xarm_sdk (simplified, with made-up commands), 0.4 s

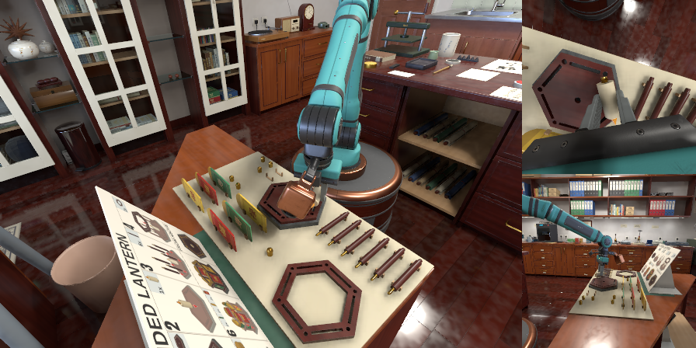R 696 209 70, -14 -4 -99, -30 95 0, 27. Base. Camera 1198 473 546, -59 -55 -58, -65 76 -5
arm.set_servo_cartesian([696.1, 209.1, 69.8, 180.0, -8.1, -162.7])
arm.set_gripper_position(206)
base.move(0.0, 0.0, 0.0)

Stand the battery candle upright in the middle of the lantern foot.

arm.set_servo_cartesian([695.7, 208.9, 64.5, 180.0, -8.2, -162.2])
arm.set_gripper_position(0)
